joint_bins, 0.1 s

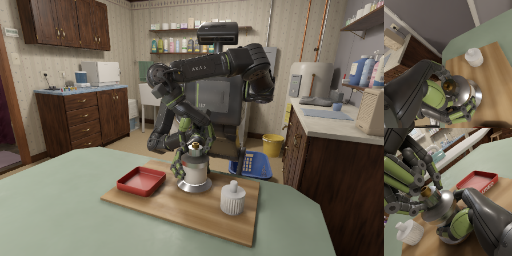R joints 32 4 -61 110 -30 -84 131, 509 75 52, 68 61 -41, 67 -74 0, 63, tips 16 9 124, 24 86 126, 7 88 125, -10 43 56, -22 42 51. L joints 113 -2 -119 60 113 -114 161, 508 74 129, 2 1 -100, 33 -94 -1, 37, tips 16 -19 124, 24 -72 126, 6 -71 125, -10 -43 56, -22 -42 51. Torso joints 316. Base. Camera 1017 256 355, -89 -34 -29, -36 93 2

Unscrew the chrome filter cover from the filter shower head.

128 128 128 128 128 128 128 127 128 128 128 128 128 128 128 128 128 128 128 128 128 128 128 133 135 131 151 112 140 106 128 128 131 128 128 125 128 128 125 128 128 128 129 128 128 128 128 128 128 128
